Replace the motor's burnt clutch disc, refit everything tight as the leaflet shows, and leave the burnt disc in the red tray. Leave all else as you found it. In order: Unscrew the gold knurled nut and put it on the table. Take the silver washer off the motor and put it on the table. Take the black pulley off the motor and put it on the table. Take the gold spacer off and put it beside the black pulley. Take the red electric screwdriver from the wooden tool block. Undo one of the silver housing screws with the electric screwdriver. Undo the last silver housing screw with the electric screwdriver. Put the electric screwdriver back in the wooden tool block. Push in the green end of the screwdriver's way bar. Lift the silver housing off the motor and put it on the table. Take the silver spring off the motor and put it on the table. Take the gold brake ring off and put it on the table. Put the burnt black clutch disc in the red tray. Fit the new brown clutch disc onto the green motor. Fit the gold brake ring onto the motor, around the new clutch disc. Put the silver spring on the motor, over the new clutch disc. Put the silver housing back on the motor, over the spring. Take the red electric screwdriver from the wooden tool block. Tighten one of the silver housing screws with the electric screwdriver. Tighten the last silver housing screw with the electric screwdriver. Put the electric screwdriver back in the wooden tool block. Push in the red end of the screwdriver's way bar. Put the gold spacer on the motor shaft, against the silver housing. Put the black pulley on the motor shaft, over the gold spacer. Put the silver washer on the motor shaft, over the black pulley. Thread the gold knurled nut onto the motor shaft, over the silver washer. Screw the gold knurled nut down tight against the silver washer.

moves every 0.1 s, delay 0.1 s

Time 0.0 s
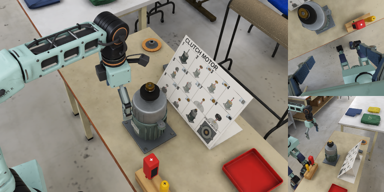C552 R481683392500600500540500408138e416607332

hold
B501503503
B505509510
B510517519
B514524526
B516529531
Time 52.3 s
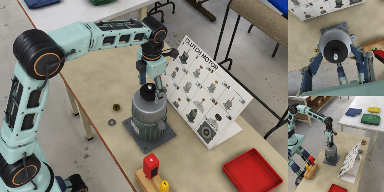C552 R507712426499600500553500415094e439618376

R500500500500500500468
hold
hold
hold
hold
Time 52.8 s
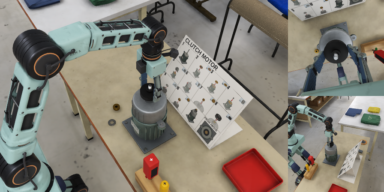C552 R507712426499600500553500415075e439618376

hold
R500499500
R500493500
R500484500
R500471500
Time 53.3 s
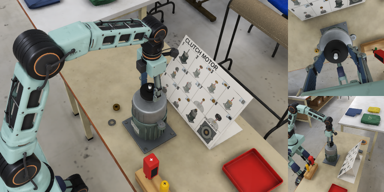C552 R507711426499600500553500415074e439617376

R500462500
R500467500
R500478500
R500489500
hold
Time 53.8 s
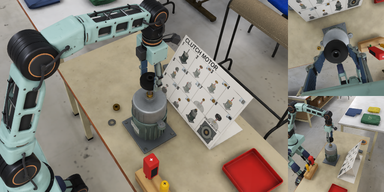C552 R507696426499600500553500415074e437616374

hold
hold
R496497505
R490495513
R481495525
R474498534
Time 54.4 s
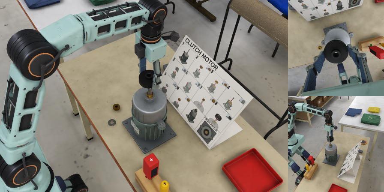C552 R505695429499600500553500415074e437616374

R469505539e491503517
R468513540
R470522539
R473529536
R474534533
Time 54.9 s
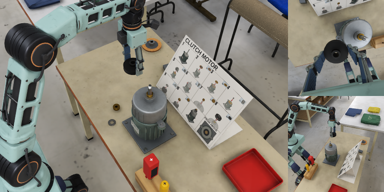C552 R489701450500600499553500415074e433618383

R476537530
R478541527
R481543525
R482544522
R483546521
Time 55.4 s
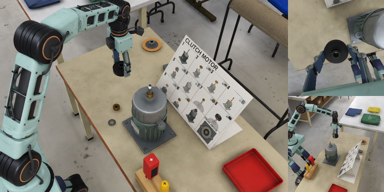C552 R477723466500600499553500415074e434625395

R485547518
R487549517
R489549515
R491550513
R493550509
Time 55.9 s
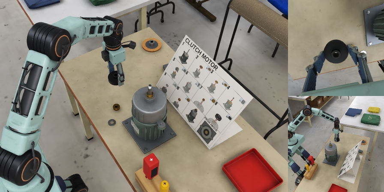C552 R469751477499600499553500415074e435637408

R495547506
R497538502
R499527500
R500516499
R501509499
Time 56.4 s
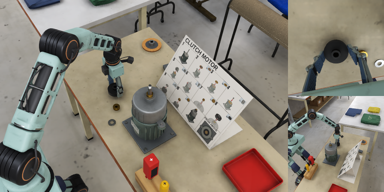C552 R467774480500600500553500415074e437649417

R500504500
R500502500500500500518
hold
hold
R500500500
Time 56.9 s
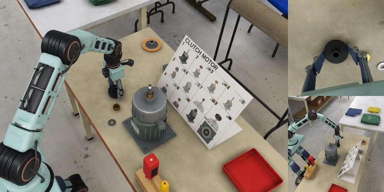C552 R467777479499600500553500415081e438651418

hold
hold
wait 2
R500493500
R500484500
R500471500
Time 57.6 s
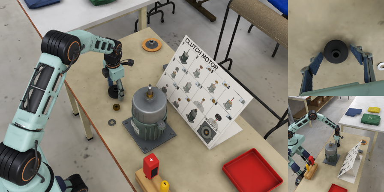C552 R467776479499600500553500415093e438650418

R500460499500500500460
R501452499500500500460
R503448497499500500460
R504448495499500500462
R505448493
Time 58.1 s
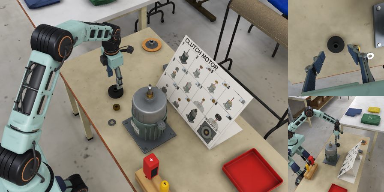C552 R467754479500600500553500415071e435639410

R507449492
R509449490
R511451486
R513452483
R516454480
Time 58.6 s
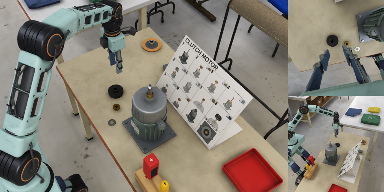C552 R471726474500600500553500415046e432628400

R518457477
R521461474
R523464470
R526470466
R528475463
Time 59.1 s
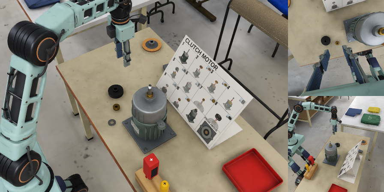C552 R482703460500600500553500415046e432620388

R530483461
R531489460
R532498459
R531505460
R526514466
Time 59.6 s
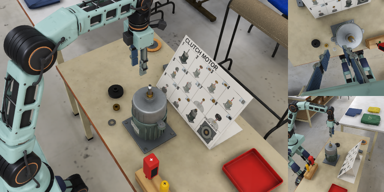C552 R498694438499600500553500415046e435616378

R520520474
R511525486
R504529495
R500530500
R500528500
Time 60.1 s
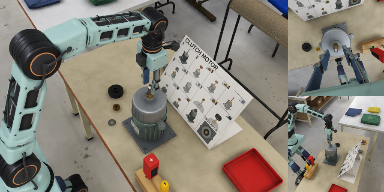C552 R507706426499600500553500415046e438617375

R500520500
R500512500
R499506500
hold
hold
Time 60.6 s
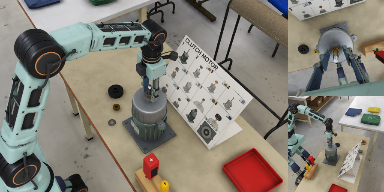C552 R506716426499600499553500415046e440618377

R500499500500500500468
hold
hold
hold
hold
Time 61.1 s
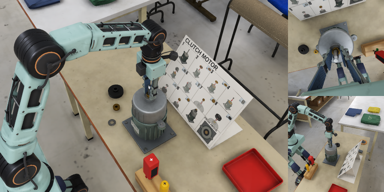C552 R506715426499600499553500415026e440618377

hold
hold
R500496500
R500489500
R500479500
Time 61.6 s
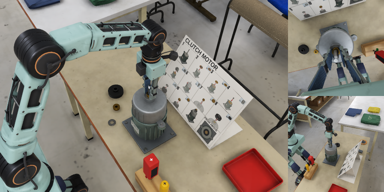C552 R506715426499600499553500415025e440618377

R500471500
R500467500
R500468500
R500477500
R500486500
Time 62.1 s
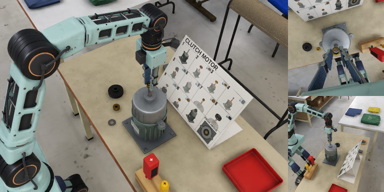C552 R506700426500600500553500415025e437616374

R500494500
hold
hold
R499498505
R496497512
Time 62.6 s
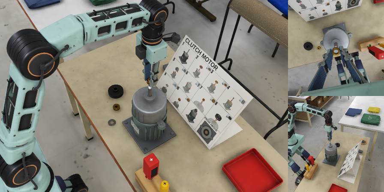C552 R506696427499600499553500415025e437616374

R491499524
R486504534
R485514539
R485525538
R486534535
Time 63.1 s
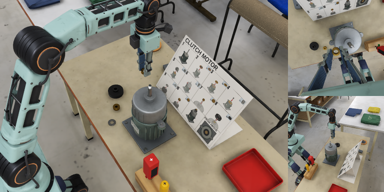C552 R501699442499600499553499415025e438619381

R488538532
R490541527
R490544524
R491546522
R491546521e502516521
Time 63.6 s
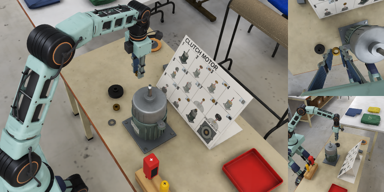C552 R495722458499600499553499415025e441627392

R492547519e502517521
R493547517e504519520
R495548515
R495549515
R495549513
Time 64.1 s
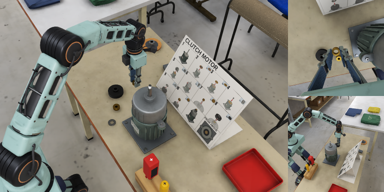C552 R491748468499600499553499415025e444638404

R495547511
R496541508
R498534506
R499527503
R499521501
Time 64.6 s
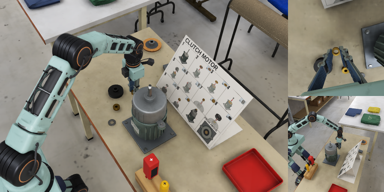C552 R489771473499600499553499415025e447651413

R500515500
R500510499
R500505500
R500502500500500500519
hold
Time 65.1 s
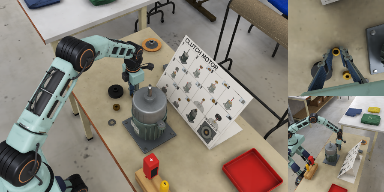C552 R489777473500600499553500415025e448655415

hold
hold
hold
hold
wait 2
R500495499
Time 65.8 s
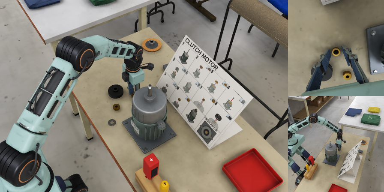C552 R489777473500600500553500415043e448655415

R500486499
R500471500501502499500
R500460500501504499516
R500452498500506499500
R501449496500507499500
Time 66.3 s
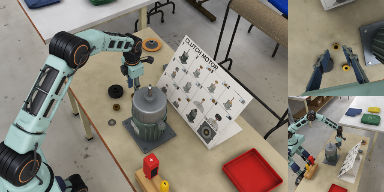C552 R489763473501600501550500413051e446648412

R502447494501507498500
R502448492501507498500
R502449490500508498500
R502449488500509498500
R502451485500509498500
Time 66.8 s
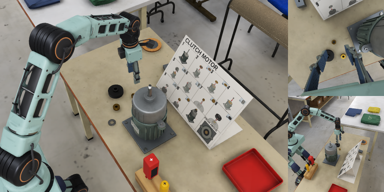C552 R490734468505600502536500407060e438633402

R504452481500510498500
R505454477500511498500
R505456472500511497500
R505460468500512497500
R506464463500513497500
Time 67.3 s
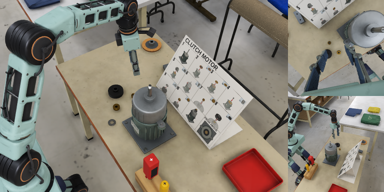C552 R492709456511599502517500401060e431621389

R508470459500513496500
R508475455499514496500
R508482452499514497500
R509488450499514497500
R510493449498515496500
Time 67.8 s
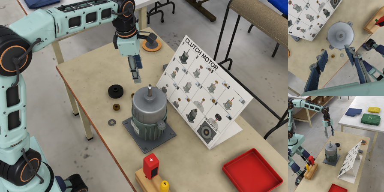C552 R496695431518598499491501400060e423611372

R509498449498515496500
R508503449498514496500
R509507448498514496500
R509510449498514496500
R509513450498515497500
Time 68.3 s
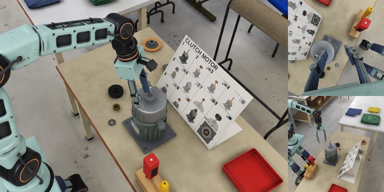C552 R500696403524597491464500407060e417607357

R508516452497515497500
R508519452497516496500
R507521453497516496500
R507522456497517496500
R506522463496517496500
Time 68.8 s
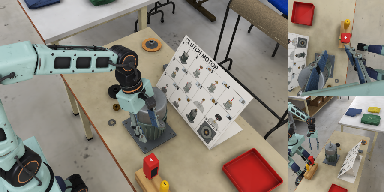C552 R504706376526594480438500421060e414606351

R505520468496517497500
R504517477496517497500
R503513485496515497500
R501508493497510498500
R500503497498506499500
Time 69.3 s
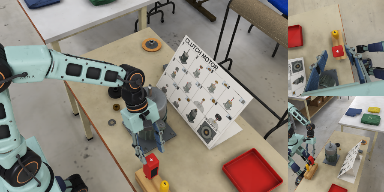C552 R506715363523591466417499444060e419607356

R499501499499503499500
hold
R500500501
hold
R500501500
R500505500
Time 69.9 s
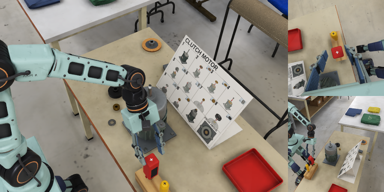C552 R506715362522590464415500447060e420608358

R500511500
R500523500500499500500
R500532499
R500533500e512507520
R500530500e511507520
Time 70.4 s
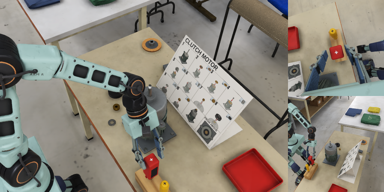C552 R506725362523590464416500446060e424609363

R500522501
R500513500
R500506500
hold
hold
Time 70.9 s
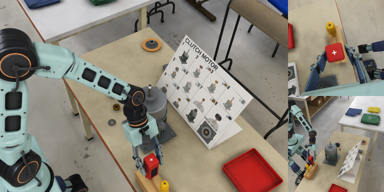C552 R506735362523590464416500446060e428612370

R500499500500500500468
hold
hold
hold
hold
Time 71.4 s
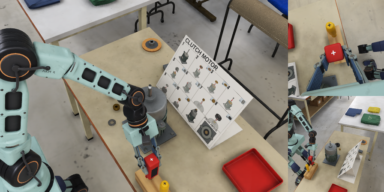C552 R506735362523590464416500446042e428612369

hold
hold
R500495500
R500489500
R500479500
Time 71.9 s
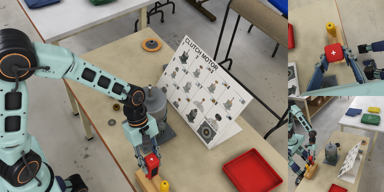C552 R506734362523590464416499446041e428612369

R500470501
R500465501
R500466500
R500474500
R500484500500500500500
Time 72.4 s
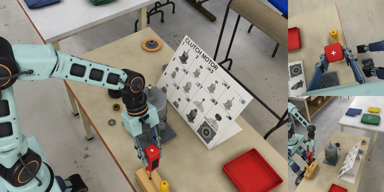C552 R506718362523591464416500446041e421608360

R500492500
hold
hold
hold
R499495505500499500500
R498489512500498500500
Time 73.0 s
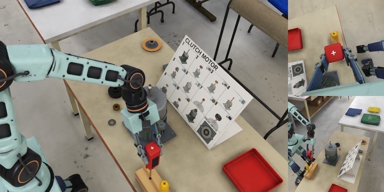C552 R506715362523591464416500446041e420608358

R496480523500497500500
R495472531500495500500
R494467536500494500500
R493465539500493500500
R493465541500493500500
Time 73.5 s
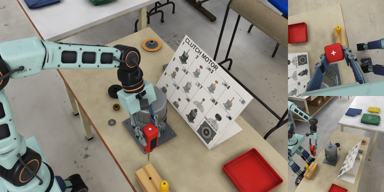C552 R504703376525591466420500440041e417607356

R494465541500492500500
R494466541500492500500
R493466541500491500500
R493467541500490500500
R494467541500490500500
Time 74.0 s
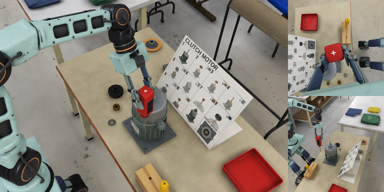C552 R501684398530591470430500428041e416608359

R493467543500489500500
R493468543500488500500
R493469544500486500500
R493472544500484500500
R493477541501482499500
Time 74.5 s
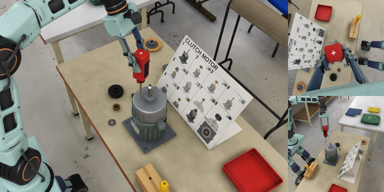C552 R497667422535591477448499415041e418610369

R495483536501482499500
R496490530501481500500
R496498524500481500500
R497504518500481499500
R497509514501482500500
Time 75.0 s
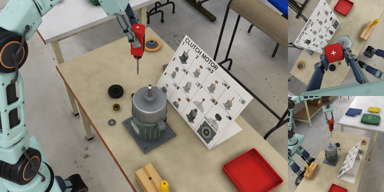C552 R495660441541591491480499402041e419611374

R498515509501482500500
R499520505500482500500
R499524502500481500500
R499528501500481500500
R499530499500482500500
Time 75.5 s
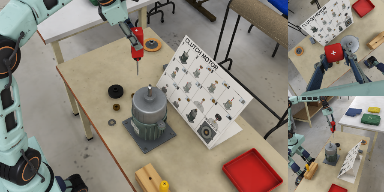C552 R494669446542591506516499401041e417609367

R500531498500482501500
R500532498500483501500
R500529498500484500500
R499521498500488500500
R500513499500493500500
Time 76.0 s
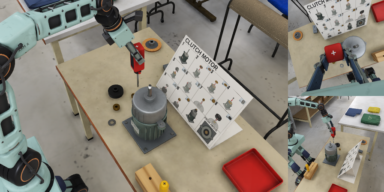C552 R494687445537591519548499412041e416608362

hold
hold
hold
R499499499
hold
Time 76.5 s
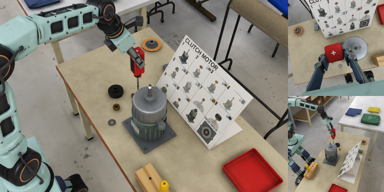C552 R494690445536591522553499415041e417608362

R500500500
R500504501
R500509501500499501500
R500511500
R500511500
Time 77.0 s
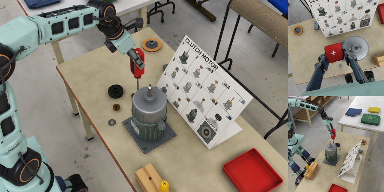C552 R494693445535591522553500415041e417608362

R500508500
R499505500
R499504500
R500504500
R500506500
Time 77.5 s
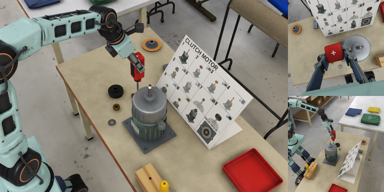C552 R494697445535591522554500416041e418608363

R500508500
R500509500
hold
hold
hold
